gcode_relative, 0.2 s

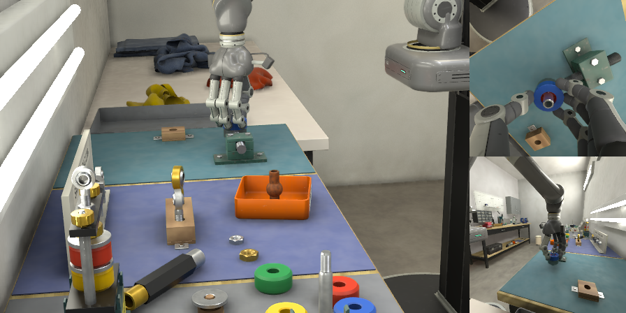R 602 129 929, 0 1 -100, 56 83 1, 51, tips 0 -36 175, 30 22 177, 0 38 178, -30 22 177. Camera 839 1960 1399, -12 -95 -29, -99 14 -3

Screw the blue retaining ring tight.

G91 G1 X-0.3 Y0.0 Z0.0 A-0.3 B-0.4 C-23.6 S36.5
